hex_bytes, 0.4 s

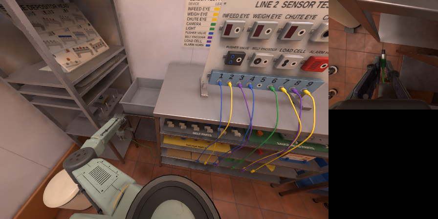R -341 806 480, -17 98 1, 4 0 100, 13. Base. Head 10 45. Camera 1296, 0 71 71, 100 0 0

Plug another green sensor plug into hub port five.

824801736800800800FFF800800800800800
